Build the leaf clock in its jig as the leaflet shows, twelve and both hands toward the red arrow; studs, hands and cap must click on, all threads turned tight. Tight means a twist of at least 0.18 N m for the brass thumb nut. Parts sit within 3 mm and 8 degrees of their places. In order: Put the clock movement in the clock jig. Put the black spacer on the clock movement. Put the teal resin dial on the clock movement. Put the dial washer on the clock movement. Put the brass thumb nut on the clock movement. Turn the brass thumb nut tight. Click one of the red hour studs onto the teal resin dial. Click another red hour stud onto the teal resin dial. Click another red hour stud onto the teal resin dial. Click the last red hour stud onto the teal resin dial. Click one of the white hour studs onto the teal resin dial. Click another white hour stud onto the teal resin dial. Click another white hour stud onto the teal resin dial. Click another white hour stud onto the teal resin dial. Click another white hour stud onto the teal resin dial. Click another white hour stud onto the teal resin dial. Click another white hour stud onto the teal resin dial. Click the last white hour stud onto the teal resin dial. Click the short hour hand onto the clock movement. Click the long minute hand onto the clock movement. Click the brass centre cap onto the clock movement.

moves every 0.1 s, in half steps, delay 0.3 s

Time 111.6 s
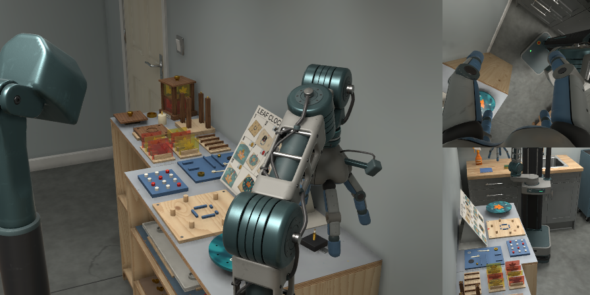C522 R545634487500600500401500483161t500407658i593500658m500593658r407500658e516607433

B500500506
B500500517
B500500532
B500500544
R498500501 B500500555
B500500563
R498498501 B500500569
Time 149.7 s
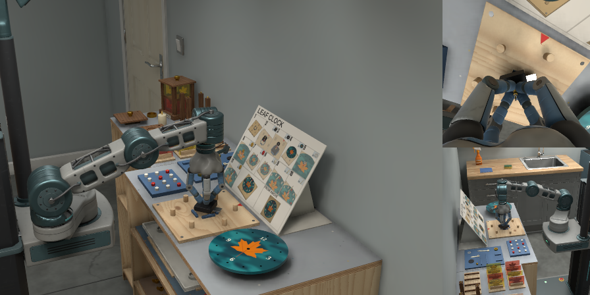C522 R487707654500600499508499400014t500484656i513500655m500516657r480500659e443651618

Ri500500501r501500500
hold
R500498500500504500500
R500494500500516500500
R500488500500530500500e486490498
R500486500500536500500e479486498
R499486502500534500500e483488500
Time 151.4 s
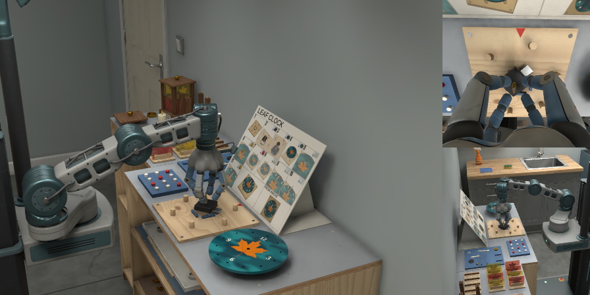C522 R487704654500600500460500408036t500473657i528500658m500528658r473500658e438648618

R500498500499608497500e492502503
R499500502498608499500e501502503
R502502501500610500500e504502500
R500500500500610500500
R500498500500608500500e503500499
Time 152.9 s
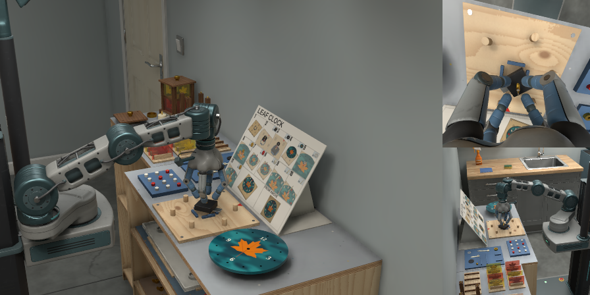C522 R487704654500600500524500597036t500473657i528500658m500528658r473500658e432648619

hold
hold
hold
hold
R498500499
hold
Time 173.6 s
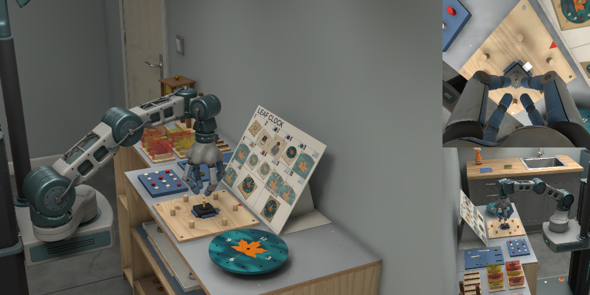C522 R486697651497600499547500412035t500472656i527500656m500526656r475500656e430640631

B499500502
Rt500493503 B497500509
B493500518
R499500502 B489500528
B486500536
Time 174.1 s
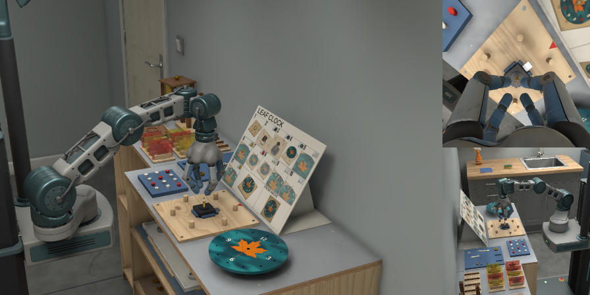C522 R486697651497600499547500412035t500472657i527500657m500526657r474500656e430639631

R499500502m500501500 B483499544
B479499551
B476499557
B474498563
B472498570
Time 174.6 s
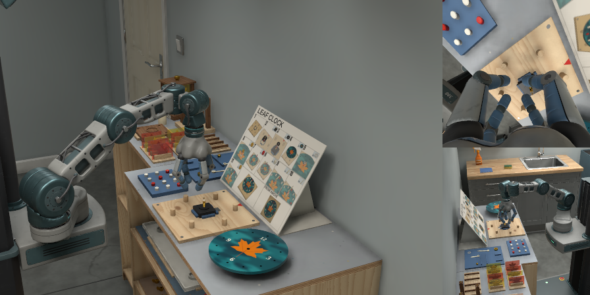C522 R476697662497600498559500419040t500470657i529500657m500529658r471500657e424639634

R499500502 B470498572
B469498575
B468498578
B468497580
B468497580
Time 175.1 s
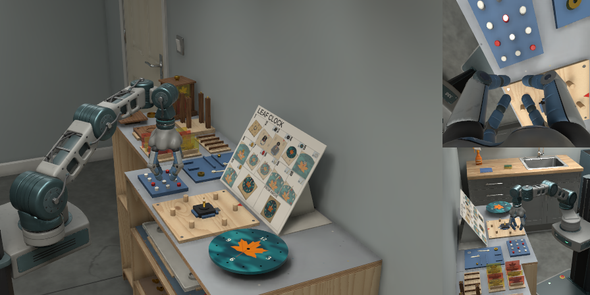C522 R451697679498600497578500437040t500470657i529500657m500530658r471500657e409639639

B468497577
B469498574
B470498572
B471498569
B473498565
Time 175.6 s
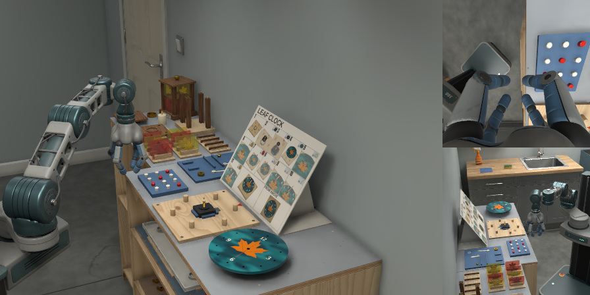C522 R418697691499600497593500464040t500470657i529500657m500530658r471500657e390639639

B476498558
B479498551
B482499543
B485499536
R502500500 B489499529
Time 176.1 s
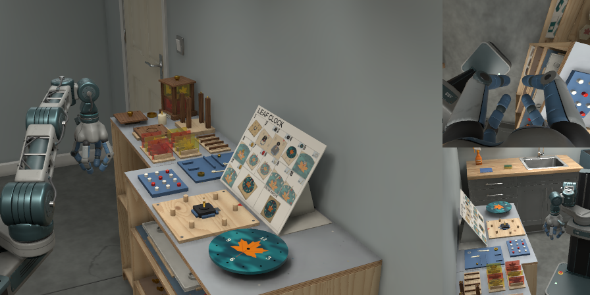C522 R389697692500600497599500488040t500470657i529500657m500530658r471500657e375639635

B492499521
B495499511
R502500500 B498499502
B499499493
B497499484
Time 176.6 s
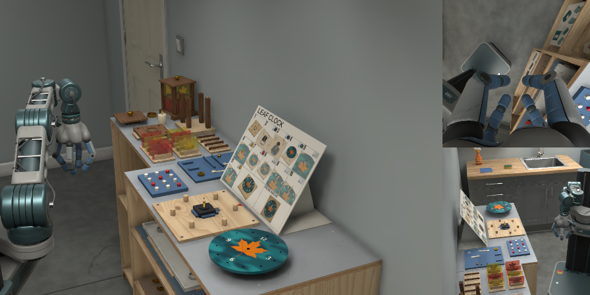C522 R377697690500600497600500499040t500470657i529500657m500530658r471500657e368639631

B494499475
B491500466
R502500500 B489500456
B488500449
B486500442
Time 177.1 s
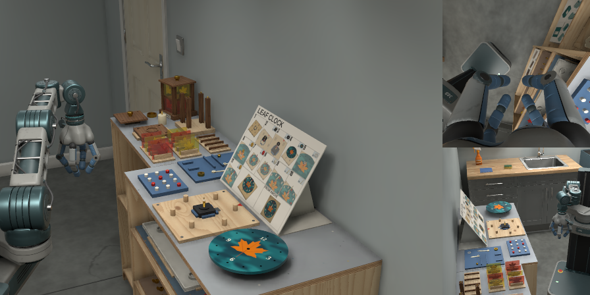C522 R382697686500600497600500494040t500470657i529500657m500530658r471500657e370639628

B484500436
R501498498 B483501429
B481501423
B480501419
B480501416
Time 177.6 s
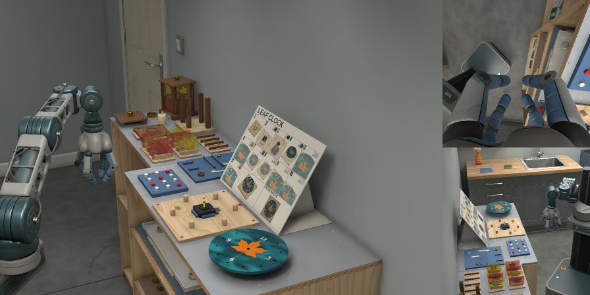C522 R401697667499600497597500474040t500470657i529500657m500530658r471500657e377639614

B479501414
R500500500500502500500 B479502414
B479502413
B479502415
B480502419
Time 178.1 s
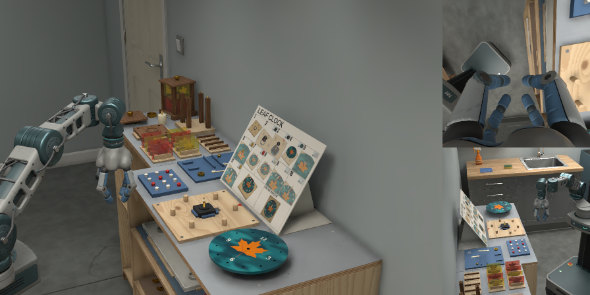C522 R422697635498600497585500447040t500470657i529500657m500530658r471500657e383639592

B481502422
B482502427
B483501433
R499500502 B484501440
B486501446
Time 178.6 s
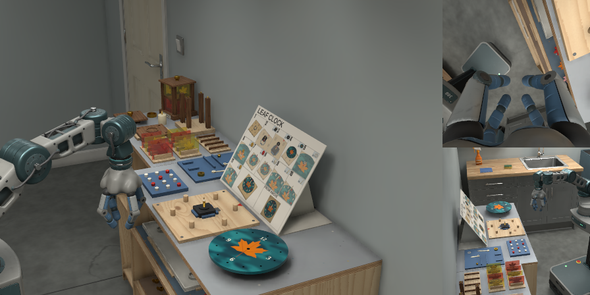C522 R431697601497600498567500425040t500470657i529500657m500530658r471500657e382639568

B488501453
B490501462
R501500503500498500500 B493501471
B495501481
B497501490
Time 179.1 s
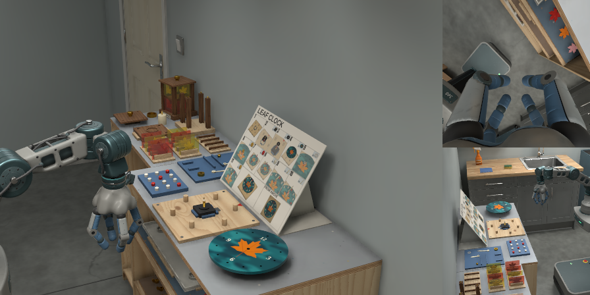C522 R432697571497600499547500412040t500470657i529500657m500530658r471500657e376639551

R499500502
hold
hold
hold
B500500500
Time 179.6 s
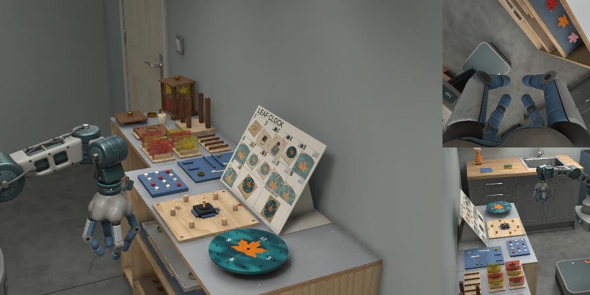C522 R431697564497600499543500410040t500470657i529500657m500530658r471500657e374639547

R503500499
R510500491498500499500
R521500476494502498500
R534498463493504495500
R546498453491506495500e518490479
R556498443490506492500e518482473
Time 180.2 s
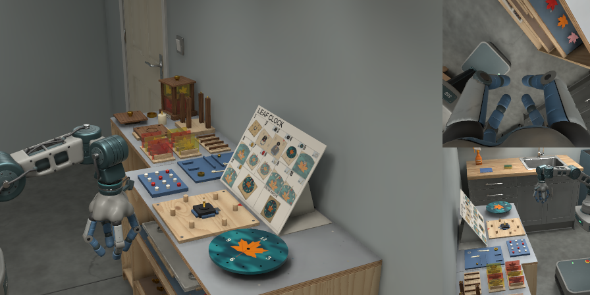C522 R432697564497600498543500410040t500470657i529500657m500530658r471500657e374639546

R565498436489506490500e521480469
R575498431489506488500e527482467
R582498431493508485500e528478463
R585500435495508483500e527474461
R583500440498508480500e526472463
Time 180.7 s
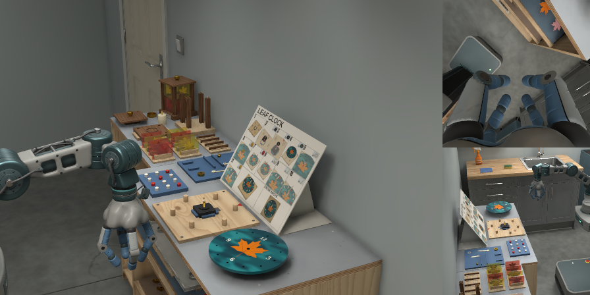C522 R445697550502599490539490408040t500470657i529500657m500530658r471500657e380635540

R582500448503508480500
R578502460507510479500
R570506470514510479500e519464464
R563506484518510479500e512434466
R549504505526510481500e507456473
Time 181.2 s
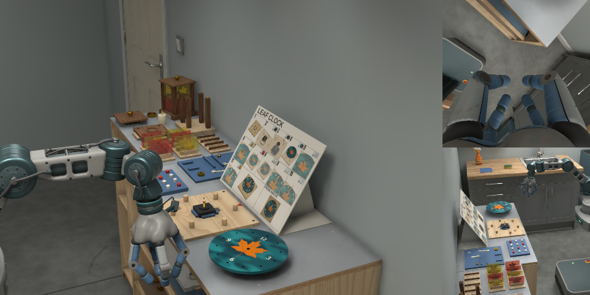C522 R467697534515598486529482406040t500470657i529500657m500530658r471500657e389630531

R540500514529512483500e505474479
R531498521531512485500e503476484
R523498531534512489500e502480488
R514494539535512491500e500480494
R505488540534512493500e498484495
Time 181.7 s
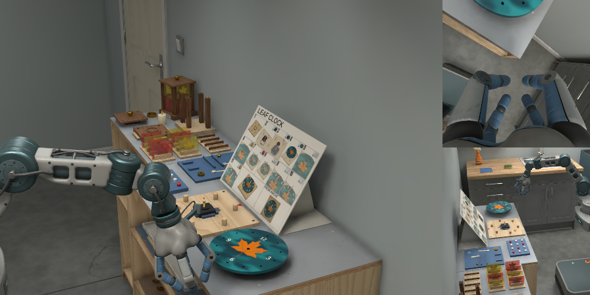C522 R482698531528596498519492402040t500470657i529500657m500530658r471500657e393621525

R501486540532510494500e497486497
R498486535529508495500e498488499
R497488533526508499500e499490502
R497490527520506498500e499494502
R496492518513504498500e498496499
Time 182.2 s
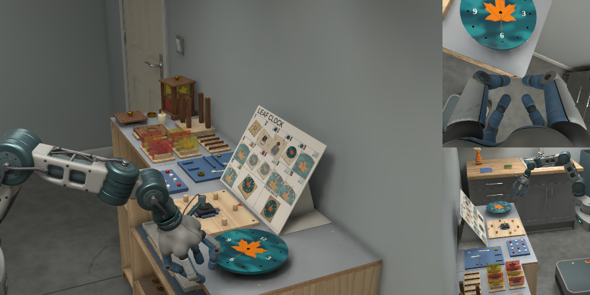C522 R487696542538589524507523403040t500470657i529500657m500530658r471500657e394617523

R497494509
R499498502504500501500
hold
R501500498500500500500
R500500500
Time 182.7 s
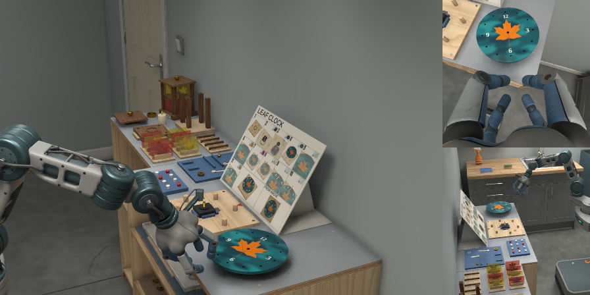C522 R486693548541584535502538407040t500470657i529500657m500530658r471500657e393615524

R502502501503498497500
R509510499512490489500
R517520493521482482500
R526530492526478480500
R534538495526478480500
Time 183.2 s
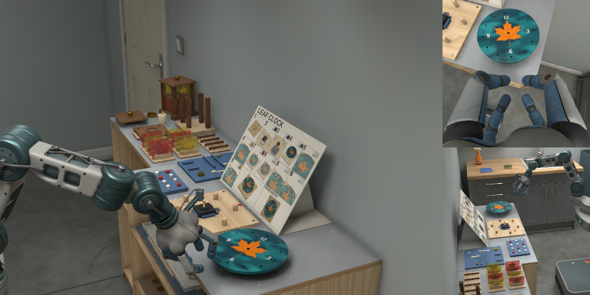C522 R486693548541584537503539408040t500470657i529500657m500530658r471500657e393615523

R542546502526478480500
R542550508527478478500
R537548515527480478500
R531542521526482480500
R522536527521486484500
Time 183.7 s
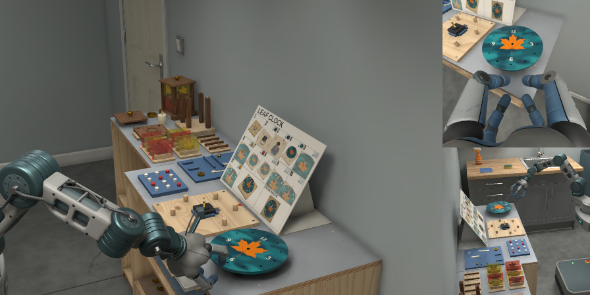C522 R494701548544566561527555421040t500470657i529500657m500530658r471500657e406627512

R515528524512490489500
R505512515
hold
hold
hold
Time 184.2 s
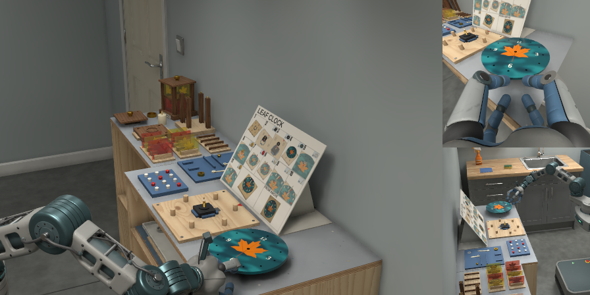C522 R501711554542546578547563438040t500470657i529500657m500530658r471500657e419648506

hold
R508500513
R516500527
R521502537
R521500537
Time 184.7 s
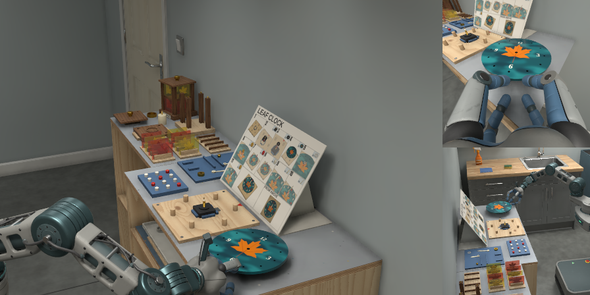C522 R501711555542545578547563438040t500470657i529500657m500530658r471500657e420648506

R518500532
R515500529
R509500518
hold
hold
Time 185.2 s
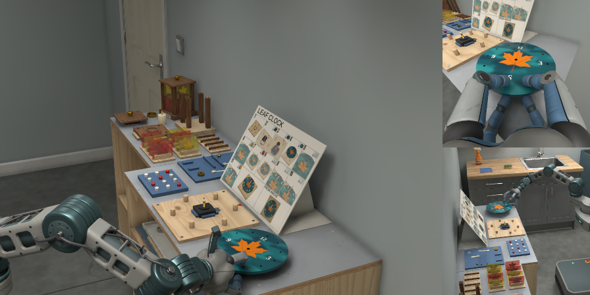C522 R506712564542546578547563438040t500470657i529500657m500530658r471500657e423650512

Rt500505500i495500500m500495500r504500500
hold
Rt500505500i495500500m500495500r504500500
Rt500505500i495500500m500494500r504500500
Rt500505500i495500500m500495500r504500500
Rt500505500i495500500m500495500r504500500
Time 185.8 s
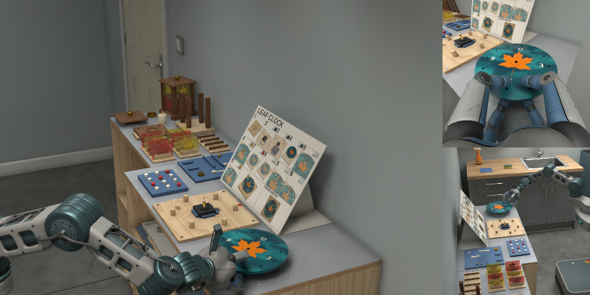C522 R507712565542546578547563438034t500474658i527500658m500527658r473500657e424650513

Rt500505500i495500500m500494500r504500500
Rt500505500i495500500m500494500r504500500
Rt500500499i499500500m500499500r504500501
Rt500502499i498500499m500496498r501500499
Rt500510495i486500493m500484492r513500494
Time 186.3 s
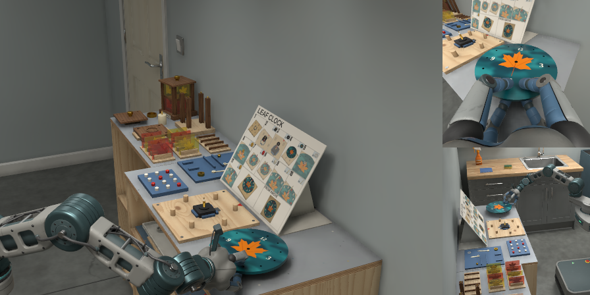C522 R507712565542545578547563438021t500480658i520500658m500520658r478500657e424650513

Rt500518491i474500485m500473484r523500486
R500500500502500501500t500523487i468500479m500466478r530500480
R499498497508500496500
R499498497516500491500t500521488m500468479r528500482
R499496497521500488500r528500482
R499494497524500487500t500518489i472500481
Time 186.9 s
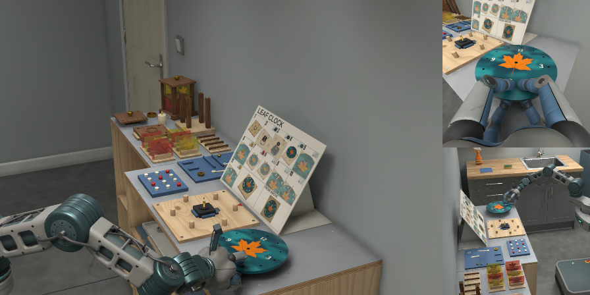C522 R507711566543544579547563439016t500483657i517500657m500517657r482500656e424650513

R501492498527500484500
R501490498529500483500
R501490498529500483500
R498490499529500485500t500517490i473500482m500472481r524500484
R497492501520500490500
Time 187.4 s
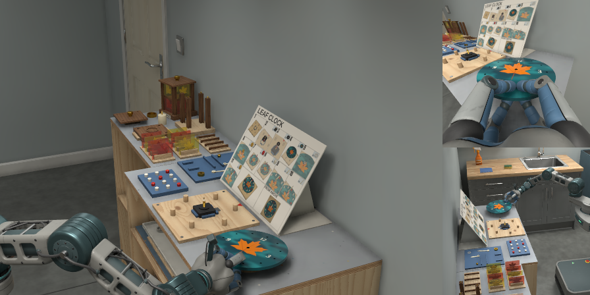C522 R507709565546525585554569451010t500486655i514500656m500515656r484500655e426661509

R498496499t500515492i475500484m500476485r520500489e490536492
Rt500512494i479500488m500481489r515500493
Rt500515492i476500485m500478487r518500491
Rt500517490i472500481m501475484r521500488
R499496502t500518489i471500480m501473483r522500486
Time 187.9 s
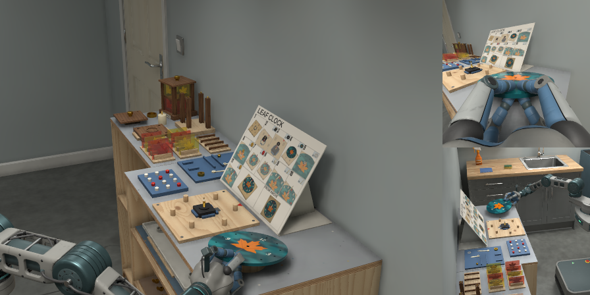C522 R507707565547501588562571466009t500485656i515500656m500514655r486500654e426676507

R496482505m501474483e494484498
R491466514m501474483e487470500
R482460534501504498500m501474483e480442510
R470462555501508498500e475424523
R458476576503512499500
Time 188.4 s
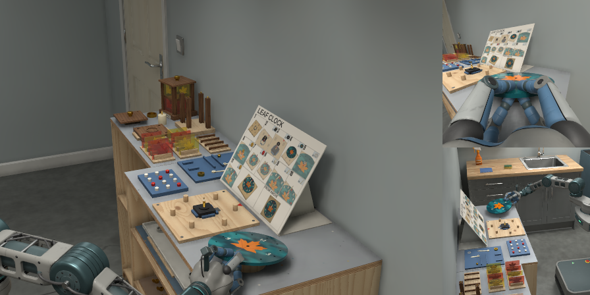C522 R507705566548501588562571466010t500485656i515500657m500514655r486500654e425675507

R452482587503516499500m501474483r522499487
R448492594500518500500i471499479m501474483r521499487
R447496596500520500500i471499479m502474484r521499487
R446500598501520498500i471499479m502474484r521499487
R448500598503518499500i471499479m502474484r521499487
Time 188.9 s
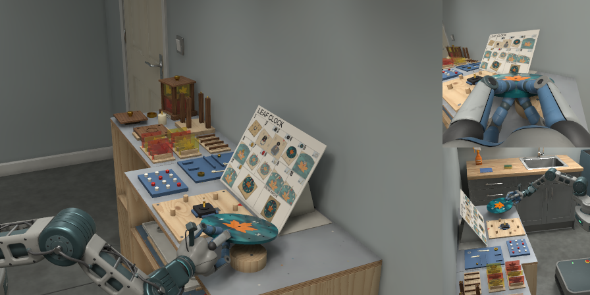C522 R500698579554500584559571462010t500485656i515500656m500514655r486500654e419656514

R450500599502518501500i471499479m502474484r521499488
R451498597502518501500i470499479m502474484r521499488
R450498599501520498500i470499479m502474484r521499488
R450498599501520498500i470499479m502474484r521499488
R450498599501516498500i470499479m502474484r521499488
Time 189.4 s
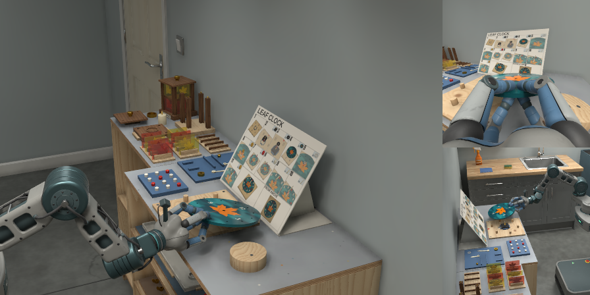C522 R485698606570501572550571450010t500485656i515500656m500514655r486500654e414642537

R455498592503514499500t501518489i470499479m502474484r521499488
R464498572t501518489i470499478m502474484r521498488
R476500551i470499478m503475484r521498488
R489498524i470498478m503475484r521498488
Rt501519488i470498478m503475484r521498488
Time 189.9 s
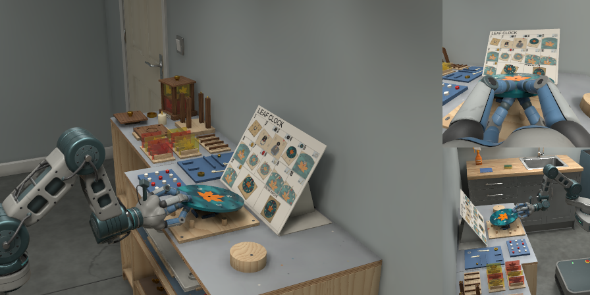C522 R471698631579501561543571443010t500485656i515500656m500514655r486500654e416632572

R501498503t501519489i470498478m503475484r520498488
R499498502501500496500i470498478m503475484r520498488
Rt501519489i470498478m503475485r520498489
Rt501519489i470498478m503475485r520498489
Rt501519488i470498477m503475484r520498488
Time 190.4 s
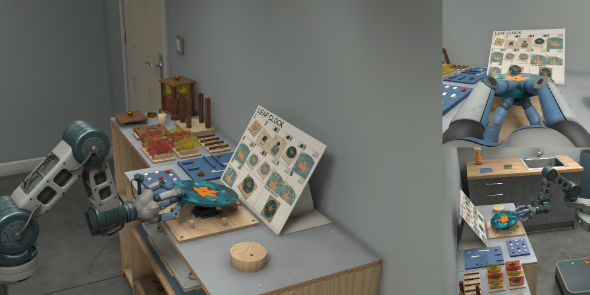C522 R468698638580501560542571443010t500485656i515500656m500514655r486500654e416633581

R502498501t501519488i469498477m503475484r520498488
R502504501t501519488i469498477m503475484r520498488
R503512499503500499500i469498478m503475485r520498489
R503518499t501519488i469498477m503475485r520498489
R501520498t501519488i469498477m503475485r520498489
R500514500t501519488i469498477m503475485r519498489
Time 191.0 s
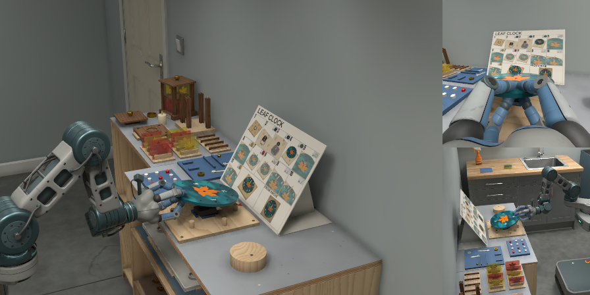C522 R468698638580500560542570443010t500485656i515500656m500514655r486500654e416633582

R500506500t501519488i469498477m503475485r519498489
R500500500t501519488i469498477m503476485r519498489
Rt501519488i469498477m503476485r519498489
Rt501519488i469498476m503476485r519498489
R500500500t501519488i469498476m504476485r519498489
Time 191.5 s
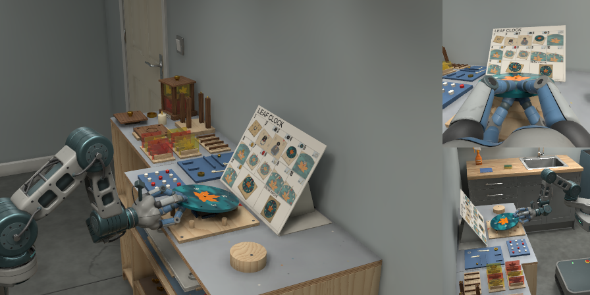C522 R469702638580500560542571443010t500485656i515500656m500514655r486500654e417637582

R498504499t501519488i469498476m504476485r519498489
R498506499t501519488i469498476m504476485r519498489
R500504500t501519488i469498476m504476485r519498489
R500504500t501519488i469498476m504476486r519498490
R500504500t501519488i469498476m504476486r518498490
R500504500500500500500t500510495i483499490m502487494r510499496
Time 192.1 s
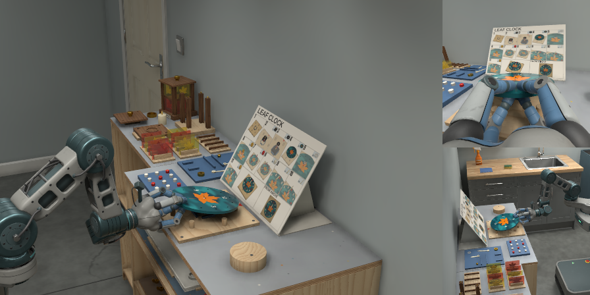C522 R468704638580500560542571443010t500485656i515500656m500514655r486500654e417638583

R500502500499500502500t500499500i501500500m500500499r500500499
R500504500495500507500t500498500i502500500m500502500r498500500
R502508501488500517500t500498500i502500500r498500500
R502510501484500522500m500501500r499500500
R499508502484500522500
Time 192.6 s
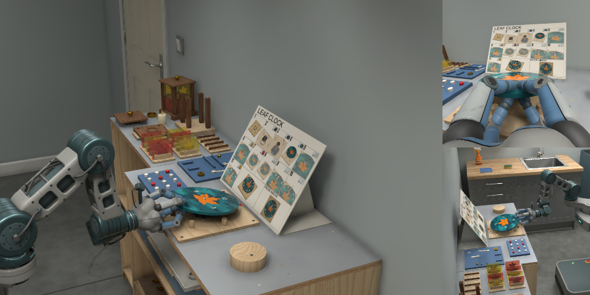C522 R468705638580500560542571443010t500485656i515500656m500514656r485500655e418639583

R499506502485500518500i499500499
R500506506487500519500t500500499
R501508504487500519500
R497510501484500520500m500499499
R501512498483500524500t500501500r501500499
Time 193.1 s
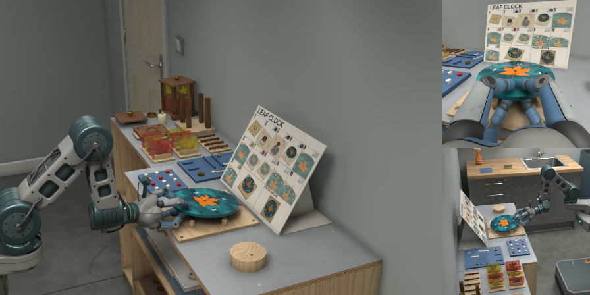C522 R469707638578522558530569434016t500482657i518500657m500517656r483500655e418629583

R504514495480502527500t500498500i502500500m500502499r499500499
R505510493483504524500t500492501i508500500m500507500r493500500
R504506495488504517500t500490501i509500501m500508500r491500501
R500504494492502512500t500490501i509500501m500507500r490500501
R494498494492500510500t500496501i507500501m500505501r492500502
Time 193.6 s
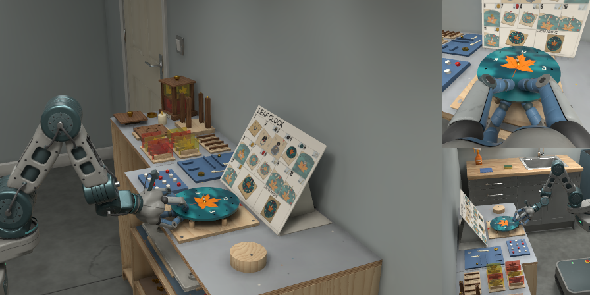C522 R468710639571544555518564425018t500482656i519500656m500519656r480500656e399618589

R487498489492500510500t500500501m500501501r499500501
R480498484494502506500i501500500m500499501r502500501
R473496480496502505500t500502500i497500500r504500501
R470488477495500507500i496500500
R475474481491498514500r502500500
